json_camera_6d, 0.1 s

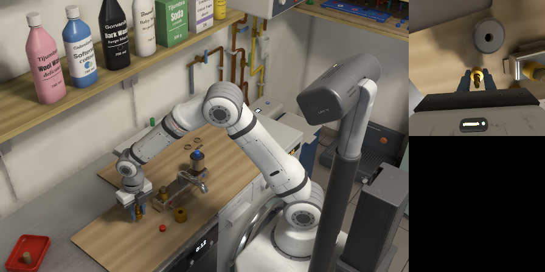R -222 258 1476, 2 79 61, 76 -41 51, 28. Base. Camera 1147, 0 -80 -61
{"arm": {"position": [-0.222, 0.258, 1.476], "rotation": [-0.655, -0.450, 0.607, 0.755, -0.408, 0.513], "gripper": 0.028}, "base": [0.000, 0.000, 0.000]}

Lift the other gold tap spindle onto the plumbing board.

{"arm": {"position": [-0.222, 0.271, 1.485], "rotation": [-0.656, -0.450, 0.606, 0.755, -0.406, 0.515], "gripper": 0.000}, "base": [0.000, 0.000, 0.000]}
